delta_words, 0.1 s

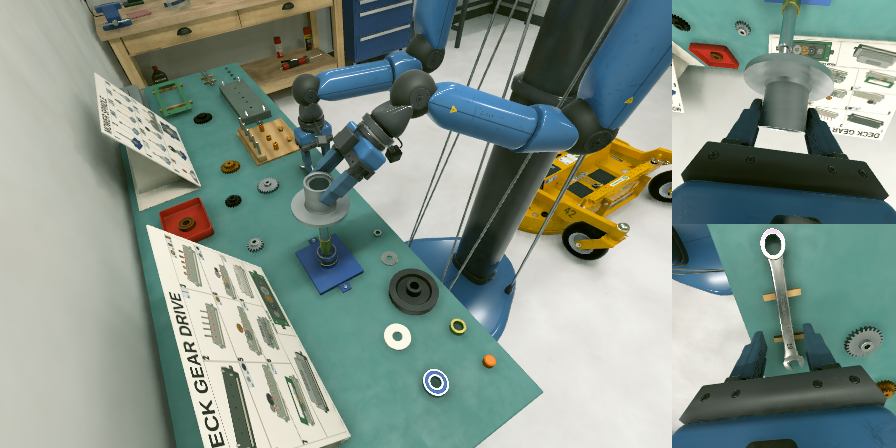R -96 596 772, 0 100 0, -86 0 -50, 50. L -54 408 457, -73 63 -26, 34 0 -94, 58. Base. Camera 673, -5 75 66, 100 7 0

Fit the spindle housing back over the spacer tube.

R right 0 L left 2 down 31 away 12 tipaway 0 close 10 B500500500
